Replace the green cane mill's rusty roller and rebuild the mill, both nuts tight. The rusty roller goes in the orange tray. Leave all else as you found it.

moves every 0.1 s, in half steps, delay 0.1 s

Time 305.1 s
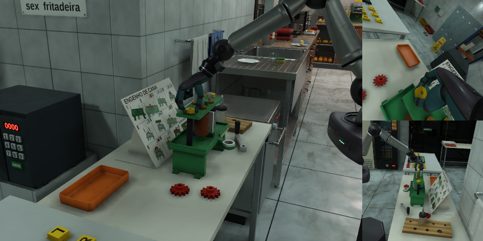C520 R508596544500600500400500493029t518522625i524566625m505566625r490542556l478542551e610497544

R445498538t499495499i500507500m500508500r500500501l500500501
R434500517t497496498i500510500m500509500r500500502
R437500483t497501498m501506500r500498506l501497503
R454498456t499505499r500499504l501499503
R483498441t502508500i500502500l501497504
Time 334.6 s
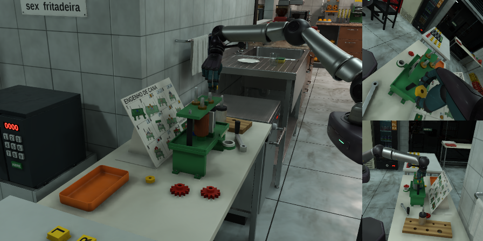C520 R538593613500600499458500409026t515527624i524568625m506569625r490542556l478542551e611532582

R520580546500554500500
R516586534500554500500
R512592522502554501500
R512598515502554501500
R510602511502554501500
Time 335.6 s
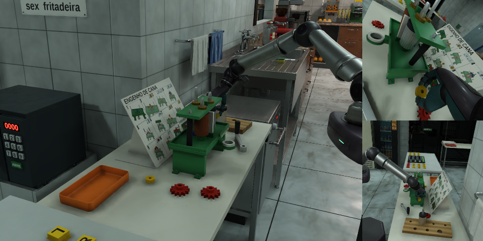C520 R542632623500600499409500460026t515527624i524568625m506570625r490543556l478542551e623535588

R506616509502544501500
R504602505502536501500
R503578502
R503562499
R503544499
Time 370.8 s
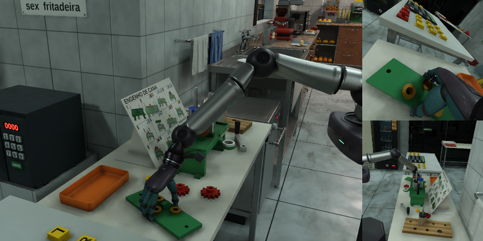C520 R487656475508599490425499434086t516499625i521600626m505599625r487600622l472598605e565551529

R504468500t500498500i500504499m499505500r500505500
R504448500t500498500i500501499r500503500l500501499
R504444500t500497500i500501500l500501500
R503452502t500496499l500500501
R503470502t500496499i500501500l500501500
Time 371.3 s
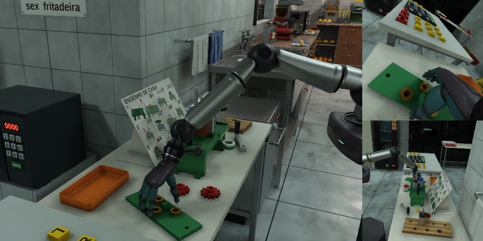C520 R487649475510599491425502434095t516494625i521603625m504604625r487605622l472602604e567544528

Rl500501499
Rl500502499
Rt500499500m500500501
hold
hold
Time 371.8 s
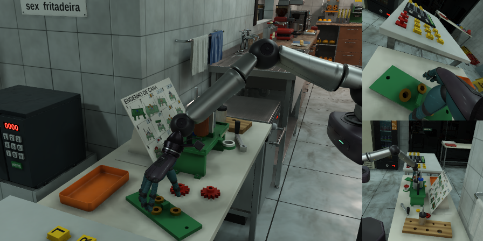C520 R488647476510599491425502434096t515490624i521604625m504604626r487605622l472603603e567543528

hold
hold
hold
R501498503
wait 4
Rt500499500m500493500r500499500
Ri498501500m500470494r500480500l500492504
Rt500498499i496501499m501447473r501449486l503464505
Ri495501499m502451456r502442460l507440486
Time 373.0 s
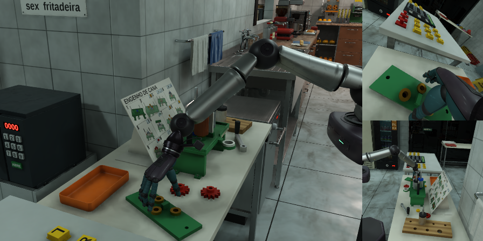C520 R487647476510599491425502434083t515489623i519603625m506572618r487580621l473590608e567543528

Ri498502499m500471460r503460448l506448460
Ri498505498m501491476r502486461l503474453
Rm501498492l501495473
Ri499503499m500500495r500500495l500501490
Rr500500498l500501497
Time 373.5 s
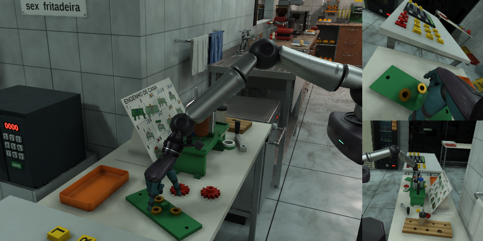C520 R487647476510599491425502434070t515488623i516603625m506543577r490540568l479538563e567543528

Rt499504501i499498500m500500498l500501497
R504492505t499518501i499488501
R509486513499502502500t500517501i500487501
R514470530t500514500i500487500
R524454548502504501500t500514500i500488500
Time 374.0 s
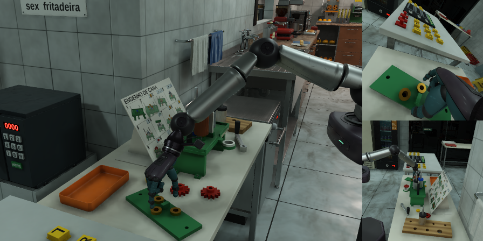C520 R488645477510599491424501434046t515505624i515590625m506544574r490540566l478539560e568541529

R531434570502506501500t500515500i500488500
R537420586503506502500t500515500i500488500
R542410598503508502500t500511500i500488500
R544406605503508502500t500508500i500489500
R546404606502510501500t501504499i501493499m500500499r500500499
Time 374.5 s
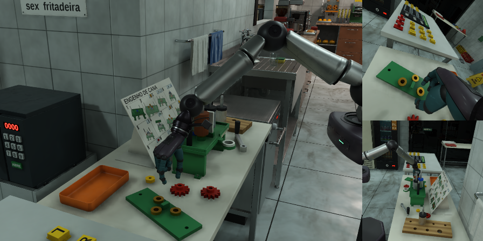C520 R494633491508599492422501437020t515523624i515573625m506543574r490540566l478539560e575530537

R547402604502510501500t500498500i500499500m500500501
R548400602503510502500t501505499i501493499m500501500
R548398600503510502500t502521494i503478493m500500498r500500498l501500498
R549398598505510503500t500499500i499500500m499500500r500500501l501500500
R548398600503512502500t499495502i498507502m500500501r500500501
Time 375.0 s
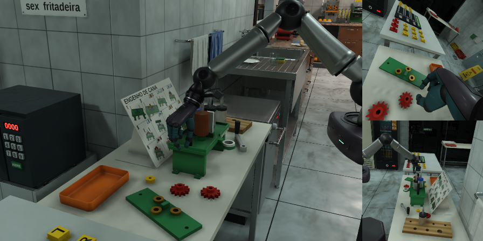C520 R502614510506600494418501443000t516537621i517555622m506544573r490540565l479539559e590514547

R549400601503512502500l500500501
R548402602503512502500
R548406607504512500500t500499500
R543410611504510500500
R541418617504510500500
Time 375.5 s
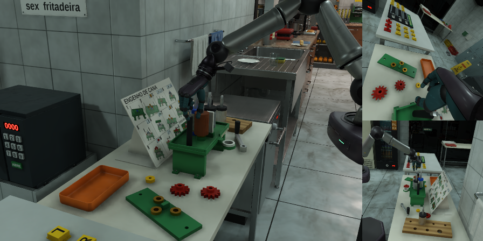C520 R512593532504600496413501450014t515527624i515567625m506544574r490540566l479539559e610500550

R538424622503510502500
R535436620503510502500
R532450613503510502500
R526474593503508502500
R519498570503508502500
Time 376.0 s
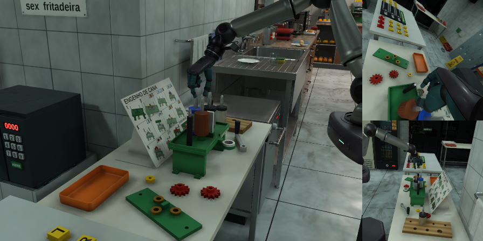C520 R518582554502600498410501456014t515526624i515567625m506544574r490540566l479539559e620496553

R512518541
R508532522
R505538508
R503540502
R503536499
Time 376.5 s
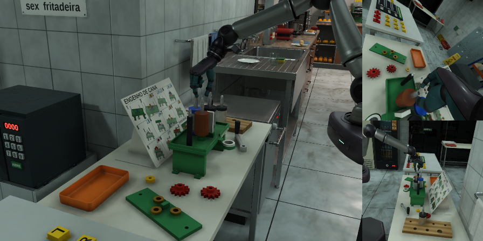C520 R520586560501600499409501458014t515526624i515567625m506544574r490540566l479539559e621498555

R504532498
R502522497
hold
hold
hold
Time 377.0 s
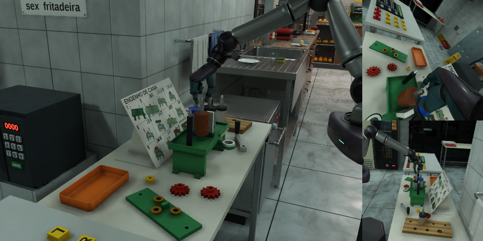C520 R520592560501600499409501458014t515526624i515567625m506544574r490540566l479539559e619499557

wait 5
R503496499502502501500t500505500i500495500
R506494499502502504500
Ri500494500
Rt500504500i501494500
R503496499t500504500i501494500
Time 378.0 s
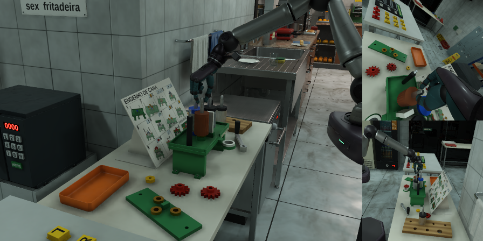C520 R520591560500600500409500459007t515531624i515562626m506544574r490540566l479539559e620499557

Rt500504500i501494500
Rt500499500i501494500
Rt500505498i501494498
Rt501516494i502484493m500500497r500500498l500500498
Rt503527489i504476488r500500497
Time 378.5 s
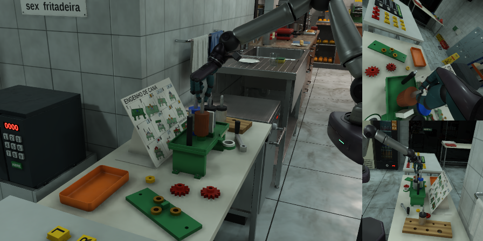C520 R520591560500600500409500459002t515533624i516556626m506544574r490540566l479539559e620499557

R503496499t503528488i505475487m500500497l501500497
R503492499i505474487m500500497r500500497
R503486499m500500497r500500497l501501498
R503478499m500500497r500500497l500500498
R501464498m500500497r500500497l500500498
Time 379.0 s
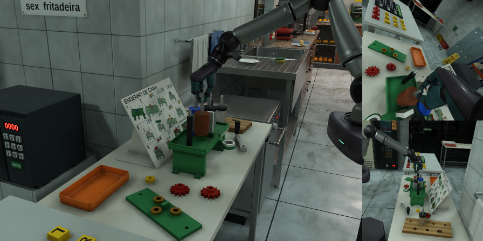C520 R520591560500600500409500459000t515535624i517555625m506544569r490540561l479540556e620499557

R501448498
R501434498m500500497r500501497l500501498
R501420498
R501416498m500500497l500501498
R503422499
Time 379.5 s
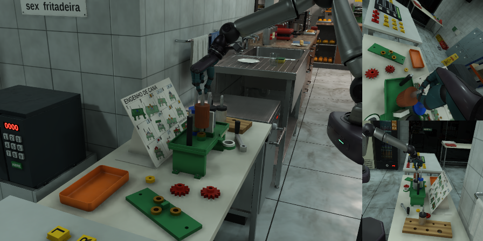C520 R520581560499600500409499459000t514535624i517555625m506544565r490541558l479541553e622496554

R503432499t505527489m500501498r499501499
R503434499l500501499
R503434499
R501434498500502500500r500501499
R492442497500508500500
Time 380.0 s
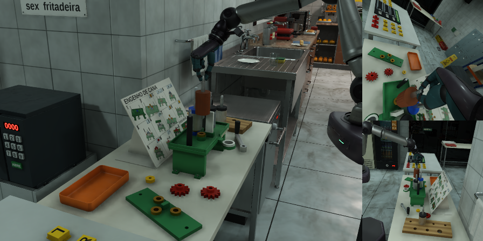C520 R520568560500600500409500459000t515535624i517555625m506545563r490542556l478542551e625492549

R476452497500518500500
R457472493500526500500
R433490493500532500500
R413510491500538500500
R397524493500544500500
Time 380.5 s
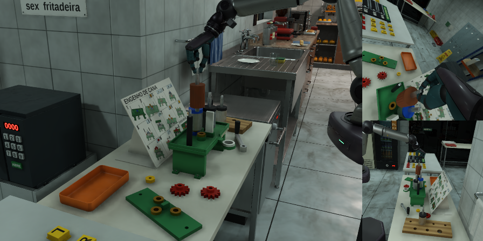C520 R511564559500600500403500474000t515535624i517555625m506545563r490542556l478542551e620493546

R392536495500548500500
R392544495502552501500
R394550494502552501500
R396554488502552501500
R396558476502552501500
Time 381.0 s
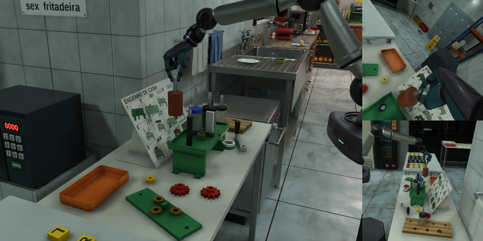C520 R490573558501600499400501507000t515535624i517555625m506545563r490542556l478542551e602500540

R395560463502550501500
R401558455502546501500t506527488r500501500
R412552453502538501500
R427542458502530501500
R441532467502524501500
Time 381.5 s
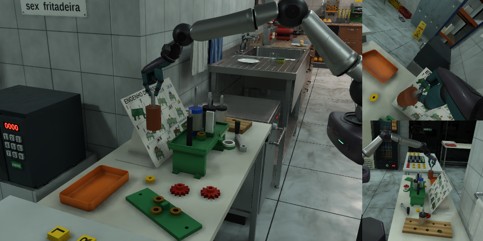C520 R471585551501600499406501535001t516535624i517555625m506545563r490543556l478542551e583513527

R457522477502516501500
R471514486502510501500
R485506493
hold
hold
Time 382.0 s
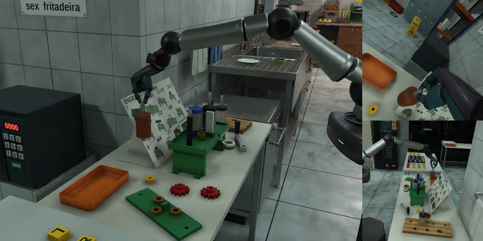C520 R465589547501600500409501542001t516535624i517555625m506545563r490543556l478542551e577520523

R502494501
hold
hold
hold
hold
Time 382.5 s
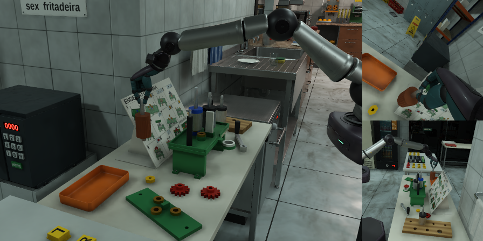C520 R465589548501600500409501542001t516535624i517555625m506545563r490543556l478542551e577520523

hold
R503492502
hold
hold
B501502500
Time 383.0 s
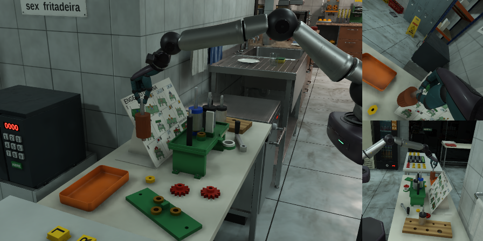C520 R465589548501600500409501542001t516535624i517555625m506545563r490543556l478542551e577520523

B505508500
R503494499 B512518500
B519529500
B524538500
B528546501
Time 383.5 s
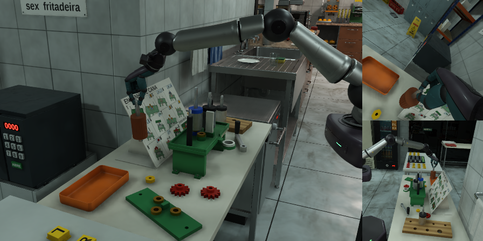C520 R457589538501600500409501542001t516535624i517556625m506545563r490543556l478542551e570520514

B532552501
B535556501
B537558500
B538559500
B537559500
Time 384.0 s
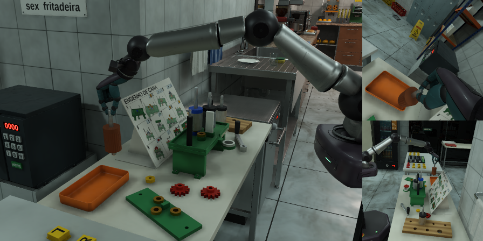C520 R438589511501600500409501542001t516535624i517556625m506545563r490543556l478542551e550520486

B536556501
B533552501
B529546501
B524539500
B519530500
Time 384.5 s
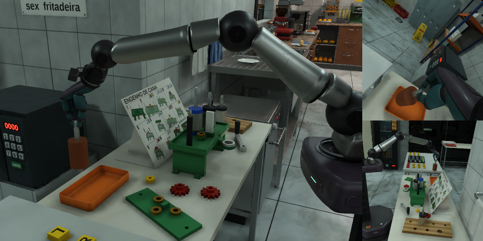C520 R420589485501600500409501541001t516535624i517556625m506545563r490543556l478542551e532520462

B513521500
B507511500
hold
R505494503499500502500
R503494502
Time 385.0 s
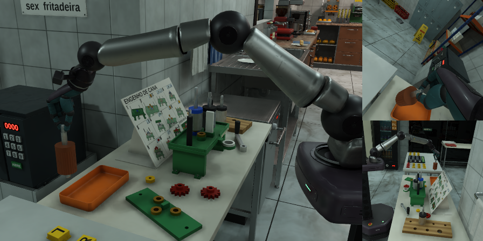C520 R416589480501600500409501541001t516535624i517556625m506545563r490543556l478542551e528519456

hold
hold
R499506494
R495520492501500498500
R495540492
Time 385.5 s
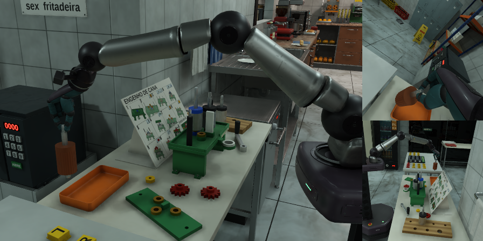C520 R416589480500600500409500541001t516535624i517556625m506545563r490543556l478542551e528520456

R496554495
R499564497
R503566499
R503558499
R504546500
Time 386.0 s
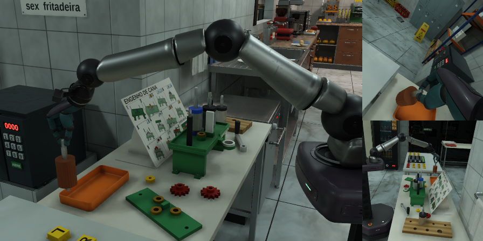C520 R415603479501600500409501541001t516535624i517556625m506545563r490543556l478542551e525525455

R504526500
hold
hold
R503496499
hold
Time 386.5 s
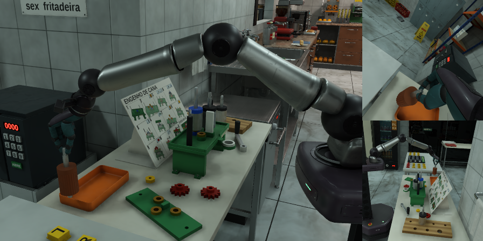C520 R415607479501600500409501541001t516535624i517556625m506545563r490543556l478542551e524526455

hold
R504494505
R505492510
R509492523
R513492532
